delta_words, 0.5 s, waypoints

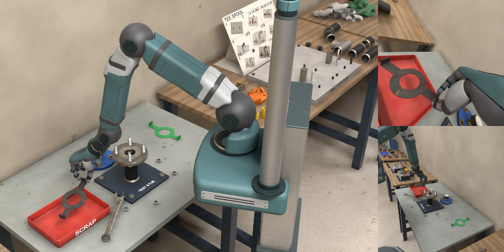R -358 1211 1506, 1 100 1, -94 1 33, 7, tips 15 31 124, 16 62 125, 7 44 63. Base. Camera 1333, 0 55 83, 100 0 0

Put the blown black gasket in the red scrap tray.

R left 8 down 4 near 10 tipaway 0 close 7t502516495i503484494m500499501 B500500500
